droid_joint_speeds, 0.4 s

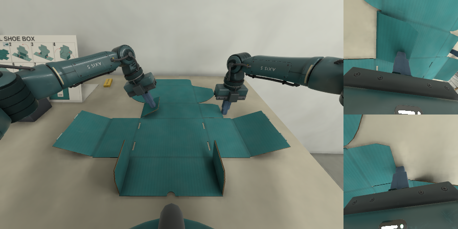R joints 102 28 -114 62 -72 79 -150, 595 -229 12, 1 0 -100, -1 -100 0, 0. L joints 94 22 -94 60 -68 77 -145, 595 80 50, 0 -38 -92, -1 -92 38, 0. Torso joints 243. Base. Head 0 39. Camera 115 0 383, 78 0 -63, 0 -100 0

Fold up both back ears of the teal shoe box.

[0.01, -0.02, 0.01, -0.02, 0.01, 0.02, 0.00, 1.00, -0.13, -0.08, -0.03, -0.06, -0.05, -0.12, -0.02, 1.00, 0.000, 0.000, 0.000, 0.002, 0.00, 0.00]
